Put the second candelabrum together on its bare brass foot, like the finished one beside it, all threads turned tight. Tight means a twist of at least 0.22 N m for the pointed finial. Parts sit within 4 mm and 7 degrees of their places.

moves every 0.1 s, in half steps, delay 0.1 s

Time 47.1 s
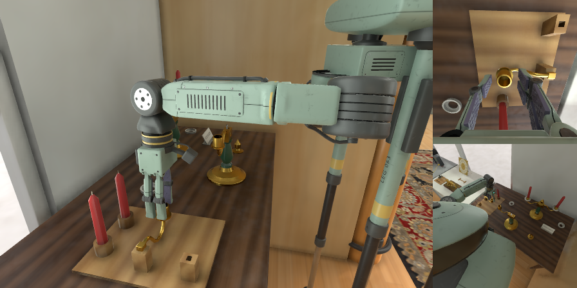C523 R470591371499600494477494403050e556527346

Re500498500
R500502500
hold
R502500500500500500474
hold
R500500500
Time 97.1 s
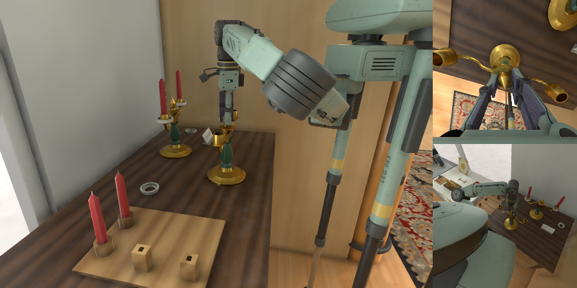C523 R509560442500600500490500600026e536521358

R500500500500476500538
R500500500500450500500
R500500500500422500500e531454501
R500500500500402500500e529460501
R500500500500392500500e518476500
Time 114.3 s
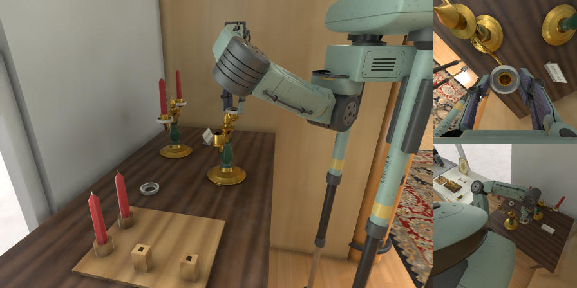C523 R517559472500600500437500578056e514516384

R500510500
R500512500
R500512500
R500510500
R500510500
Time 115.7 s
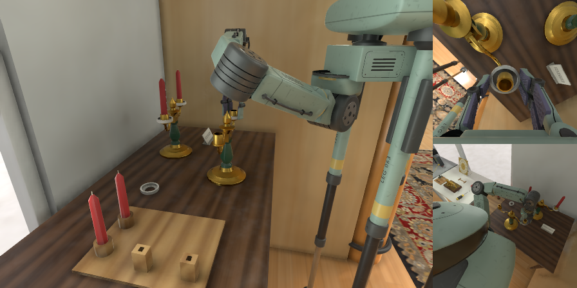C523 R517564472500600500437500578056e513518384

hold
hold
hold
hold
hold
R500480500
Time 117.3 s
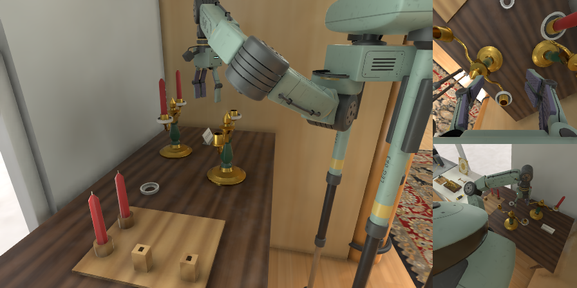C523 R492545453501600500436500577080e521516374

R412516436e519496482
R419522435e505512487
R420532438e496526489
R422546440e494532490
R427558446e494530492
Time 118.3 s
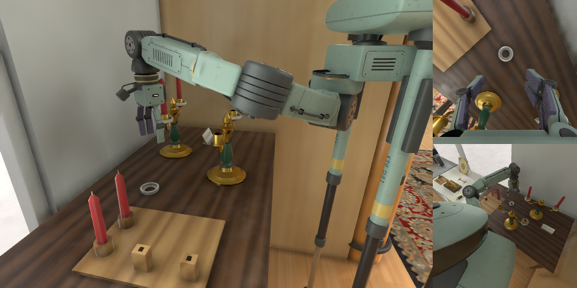C523 R453569423501600500436501577080e522526368

R480600487e496546491
R490590491
R495572497
R498552500
R500534500
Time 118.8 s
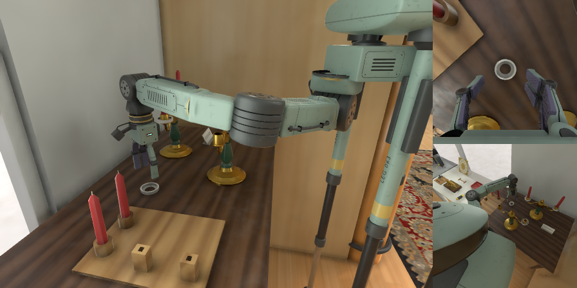C523 R448594419501600500436500577081e520539366

R500514500
R500504500
hold
hold
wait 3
R500512500
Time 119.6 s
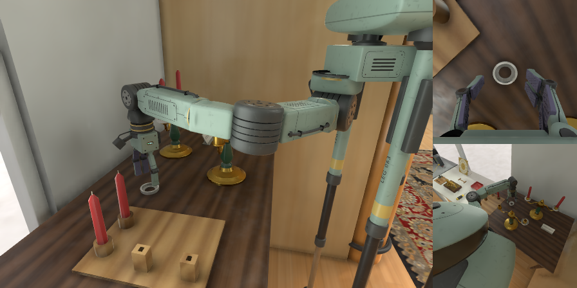C523 R448599419500600500436500577080e520541365

R500524500
R500534502e503512497
R500534500500500500489e503510497
R500526500
R500516500
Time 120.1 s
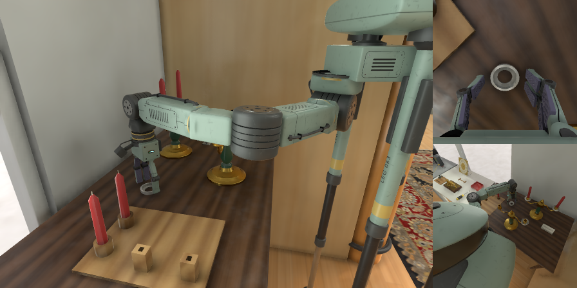C523 R448606420500600500436500577076e520544365

R500510500
hold
hold
R500498500500500500482
hold
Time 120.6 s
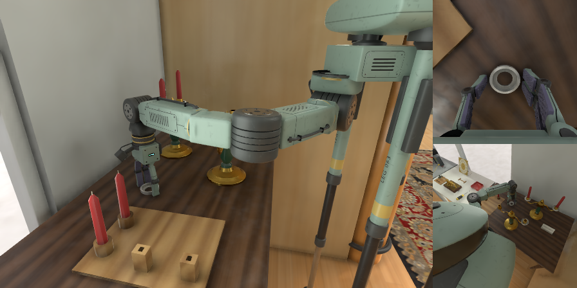C523 R448608420500600500436500577069e520545365

hold
hold
hold
hold
R500500500500500500492
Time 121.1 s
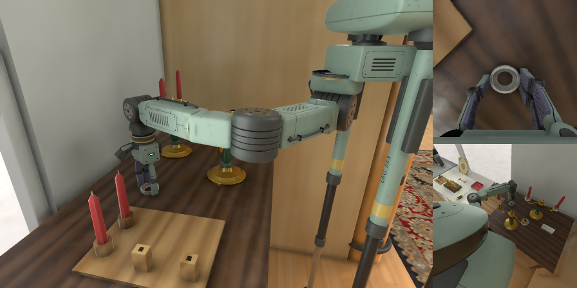C523 R448608420500600500436500577057e520545365

hold
R500498500
R500486500
R500472500
R500462500
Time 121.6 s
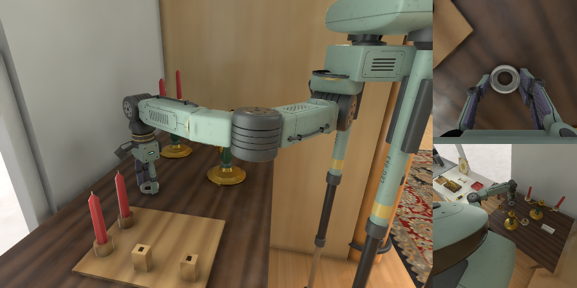C523 R448606420500600500436500577056e520545365

R500460500
R500474500
hold
hold
hold
R504482501e502484500
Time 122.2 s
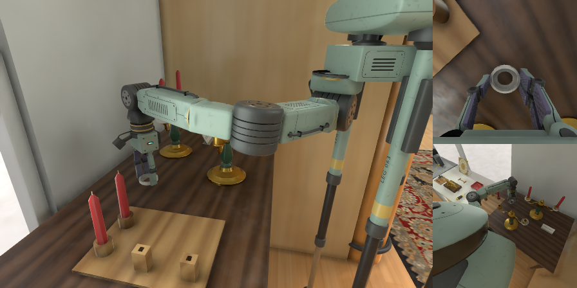C523 R448599420500600500436500577056e520542365

R508460500e507474497
R519438496500498500500e517466490
R533424491500496500500e524460485
R548420489e534462477
R560422490500498498500e541460475
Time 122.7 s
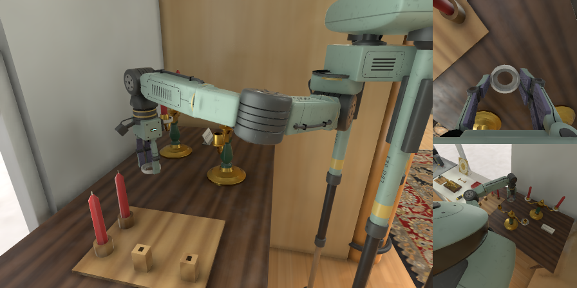C523 R452587419500600500435500576056e524534363

R566426489500498498500
R571428486500498498500
R576434485500498498500
R576438485500496498500e553468476
R577440486e557468477
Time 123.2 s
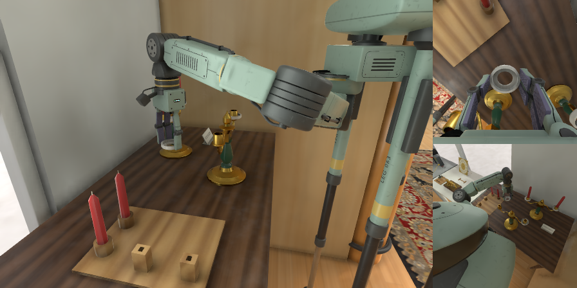C523 R471567416499600500434499575056e536525356

R581442486500498498500e558472479
R584450485500498498500e558480479
R584458485500498498500e561486477
R571482486e552498480
R556506489e541508483
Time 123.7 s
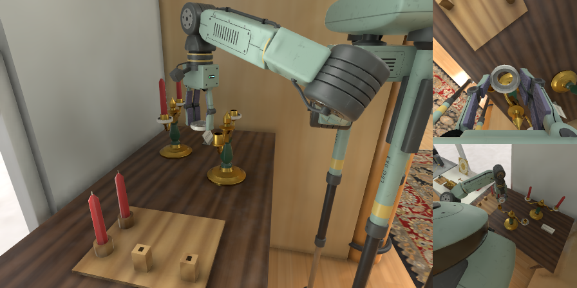C523 R493552412499600500432499573056e553519350

R532520493
R513520499
R502512500
R500506500
hold
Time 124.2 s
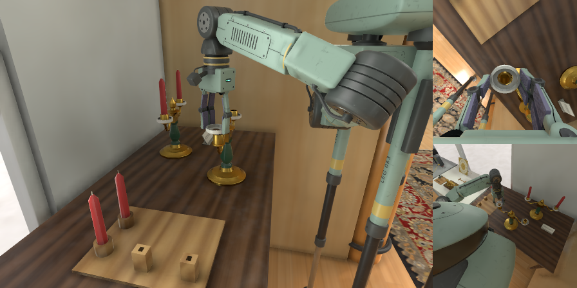C523 R501555410500600500432500573056e559521347

hold
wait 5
R502500500
R505504503
R507506506
R505508505
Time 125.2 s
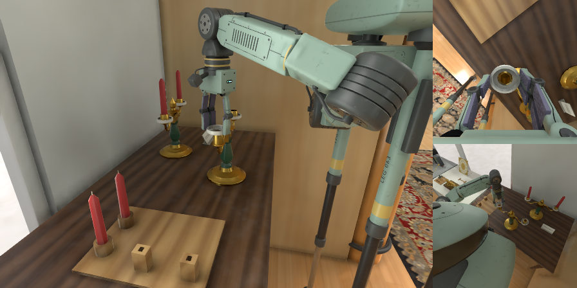C523 R502556411500600500432499573056e560521346

R501510502
R500512500
R500510500
R502510500
R502510500
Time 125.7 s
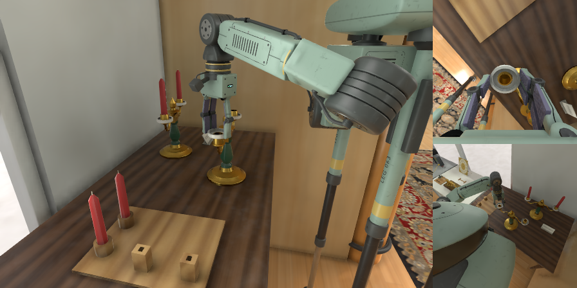C523 R502559411500600500432500573056e559523346

R500512500
R500512500
R500512500e504498499
R500510500e504498499
R500510500
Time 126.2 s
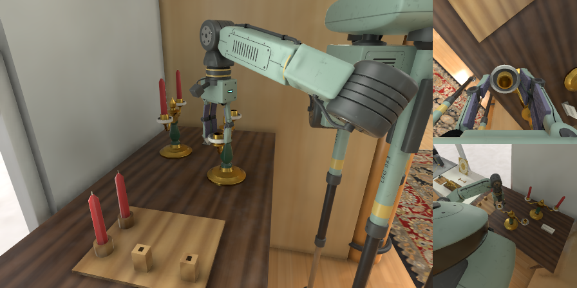C523 R502562411500600500432500573056e560524345

R500512500
R500510500
R500506500
hold
R500500500
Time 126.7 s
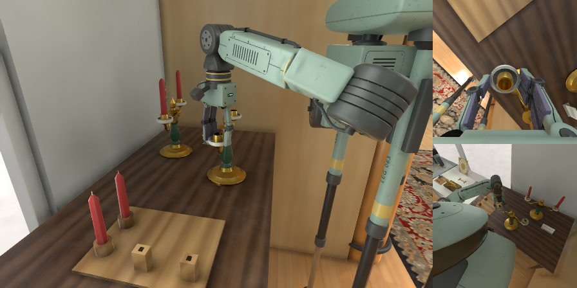C523 R502564411500600501432499573056e560525345

hold
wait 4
R500500500500500500514
hold
hold
R500500500500498500500
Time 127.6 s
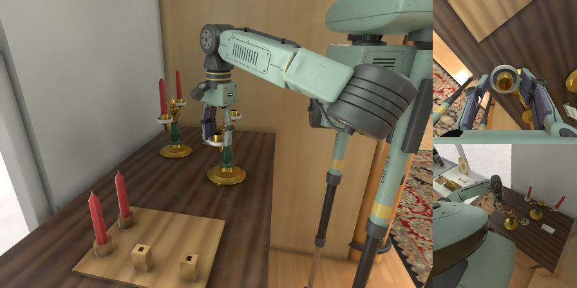C523 R502564411500600500432500573064e560525345

hold
hold
R500480500
R497460497500500500474
R480452481e502468511
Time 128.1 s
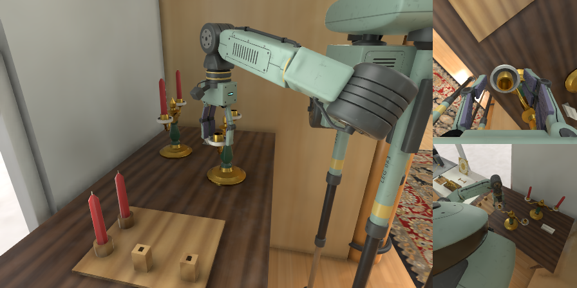C523 R502562411500600500431500573070e560524345

R457454463e509452514
R437470446500498500500e501466513
R427490435500496500500e484494508
R420500430500496500500e474508506
R422506432500496502500e470510507
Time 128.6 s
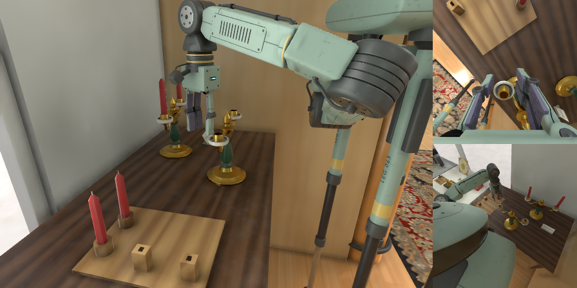C523 R490553400500600501430500572044e559517348

R422508432498496501500e467510509
R422510430498494501500e462510512
R420512430e458512513
R422514432500496502500e455512516
R420516430498496501500e452510521
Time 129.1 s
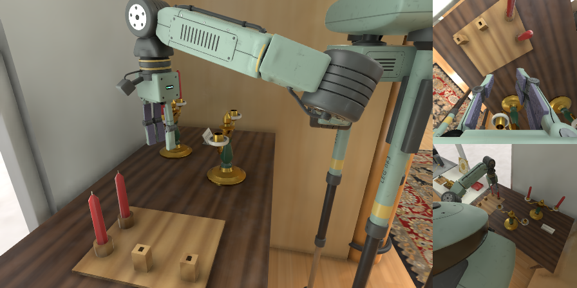C523 R468554381501600501427500569044e549520351

R420518432498496501500e448510527
R421518434498496501500e446514530
R425522435497496503500e441512533
R435526443e449514531
R449528457500498502500e456514531
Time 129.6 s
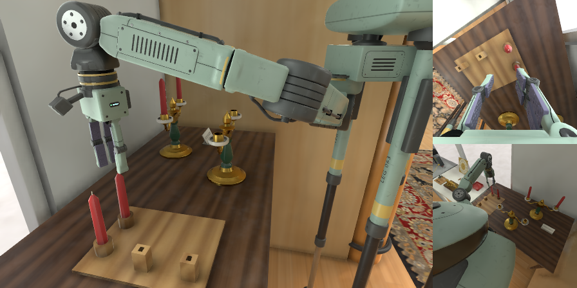C523 R447559362501600501425500566044e533523359

R466528471
R481522485498500501500
R493512494
hold
hold
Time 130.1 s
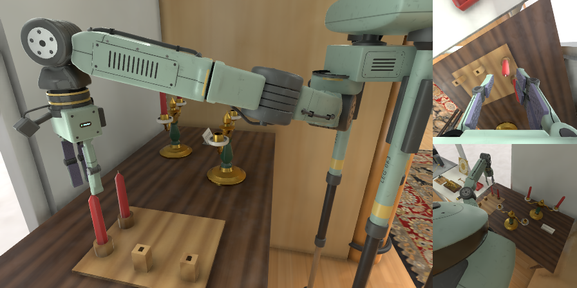C523 R439565355501600500424500565044e526526364

hold
hold
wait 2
R498516500
R498534501
R500550502
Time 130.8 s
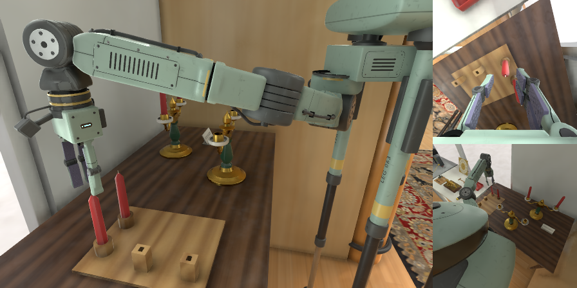C523 R439566355500600500424500565044e526527363

R500556500
R500554500
R500550502500500500487e509518490
R500538500
R500522500
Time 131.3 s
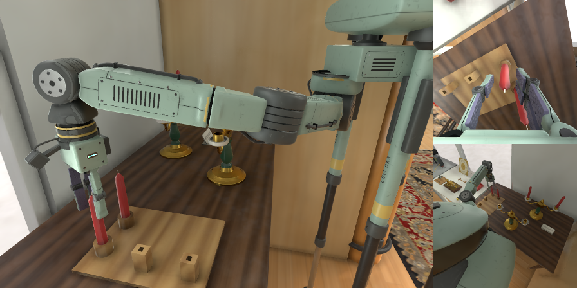C523 R439580356500600500424500565044e528534360

R500510500
hold
hold
R500500500500500500481
hold
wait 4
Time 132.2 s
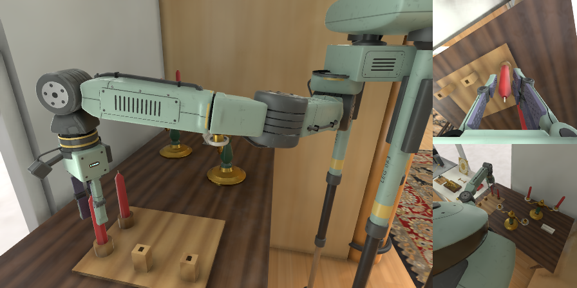C523 R439583355500600500424500565031e528535359

hold
hold
hold
hold
R500498500500500500492
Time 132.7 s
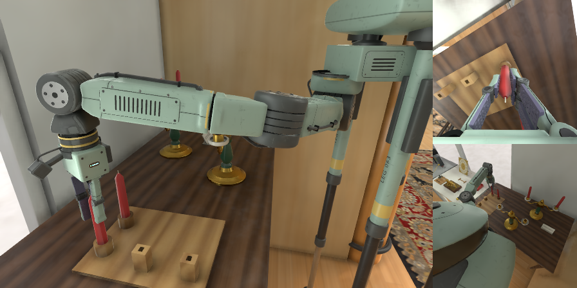C523 R439583355500600500424500565018e528535359

hold
R500490500
R500474500
R500460500
R500452500
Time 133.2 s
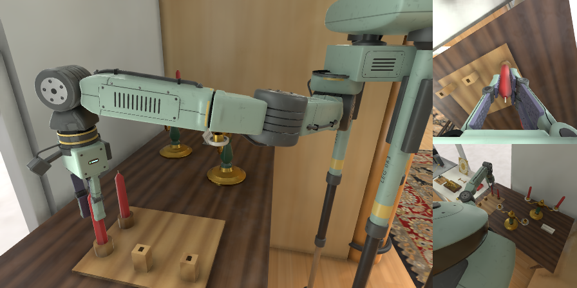C523 R439581355500600500424500565018e528534359

R500460500
hold
hold
hold
hold
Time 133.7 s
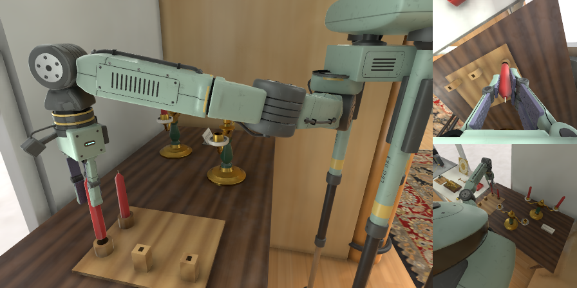C523 R439573355500600500424500565018e527531361

R503478503
R512454511
R529436525e527464492
R546428540e539458485
R560432549e548462479
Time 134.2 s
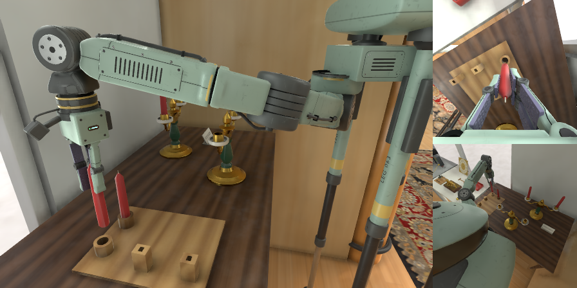C523 R442565358500600500424500565018e530526360

R567440557e551470477
R572446562e548470481
R573450565e549474483
R576454568e544476486
R580456570e544476488
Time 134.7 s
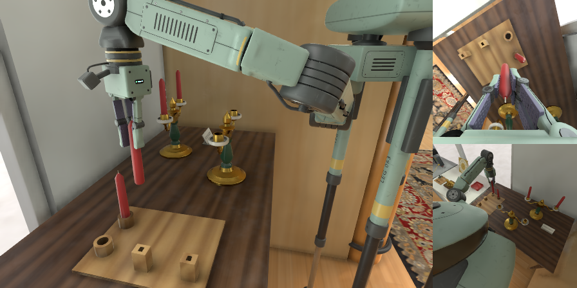C523 R460549374499600499424500565018e543517355

R580460570e541476491
R578462568e538476495
R578464568503500497500e535476498
R580464570e533474500
R580468570e531476501
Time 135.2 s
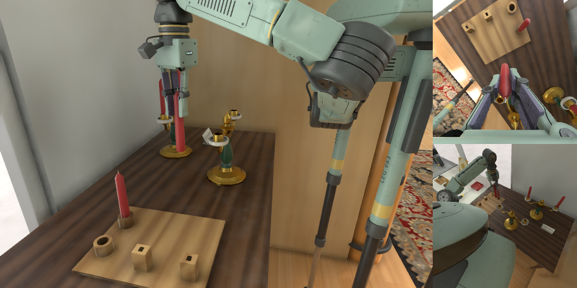C523 R481538393500600500424500565018e555510353

R580470570e520486501
R572480562
R558490551e501504496
R541502536e497510495
R522510520
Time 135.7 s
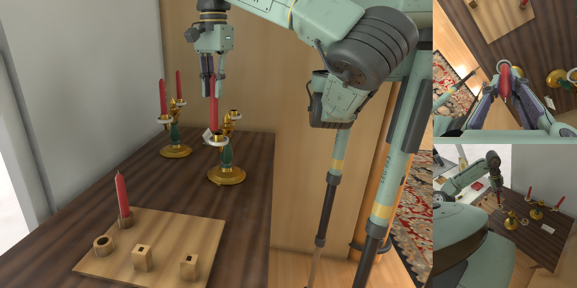C523 R501531410500600500424500565018e560507353

R508508508
hold
hold
R500500500
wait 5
R499500498
R495500495
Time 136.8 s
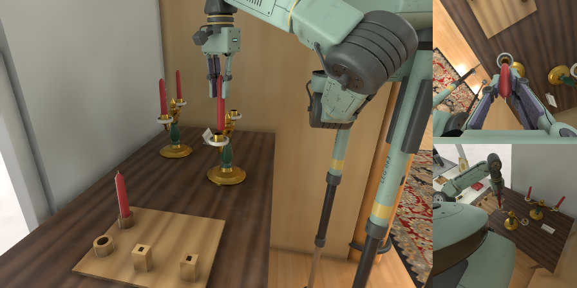C523 R504533413501600500424500565018e560508352

R494502492
R494504492
R493506494
R493508494
R497510497
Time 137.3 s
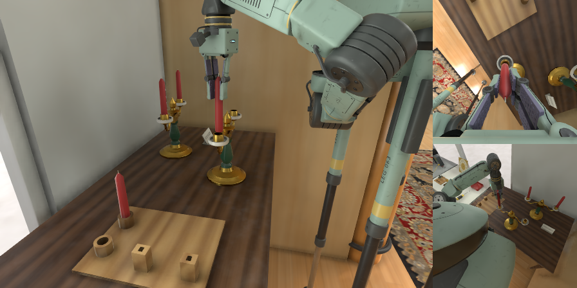C523 R502534411501600500424500565018e559509352

R500510500
R500510500
R500512500
R500512500
R500510500
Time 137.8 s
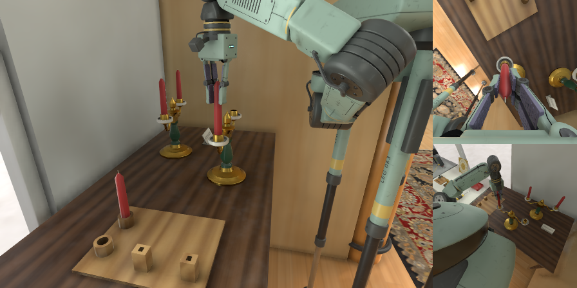C523 R502537411501600501424500565018e559511351

R500510500
R500512500
R500512500e505502497
R500510500e507500497
R500510500
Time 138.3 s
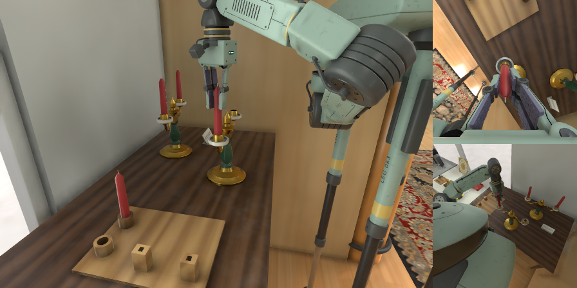C523 R502540411501600500424500565018e559512350

R500510500
R500508500
hold
hold
R500502500500500500518
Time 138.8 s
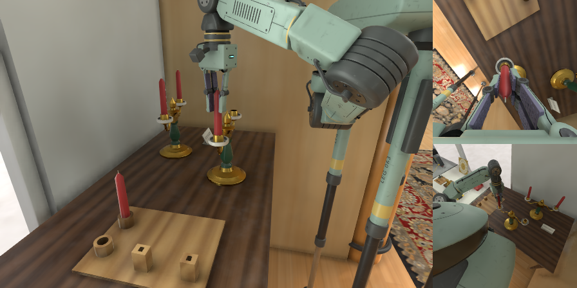C523 R502542411501600500424500565018e560513350

hold
hold
hold
hold
hold
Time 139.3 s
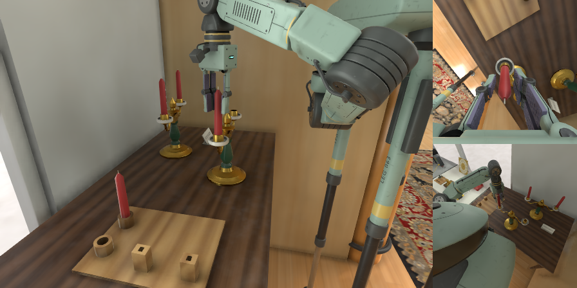C523 R502542411501600500424500565036e560513350

hold
hold
R500478500
R500454500
R500432500e498466516
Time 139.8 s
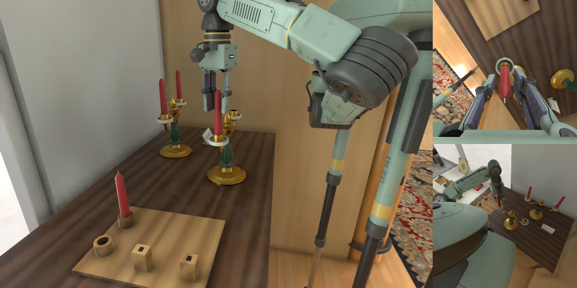C523 R502540411501600500424500565036e560513350

R495426497500500500508e497460522
R469448482e485476519
R442482468e472498512
R422516457e464514506
R417540453e463526501
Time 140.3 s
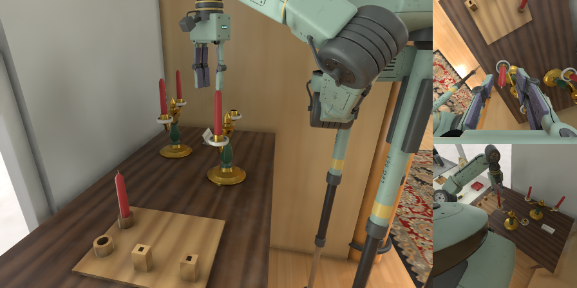C523 R496526407501600501424500565044e556506354

R415552451e463532499
R417554451e463532501
R417556453e462532503
R418558454e462530505
R418560454e461532507
